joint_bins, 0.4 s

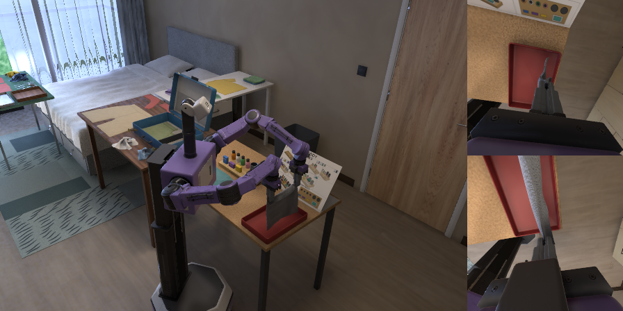R joints 112 11 79 87 -37 -103 48, 466 36 1065, 0 -1 -100, 84 -54 1, 4. L joints 128 30 47 81 -26 -92 -61, 577 208 1074, 1 -1 -100, 84 -54 1, 5. Torso joints 775. Base. Camera 714 -1452 2207, -25 82 -51, 96 29 1

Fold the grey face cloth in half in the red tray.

128 128 128 128 128 128 128 3 128 128 128 128 128 128 128 0 128 128 128 128
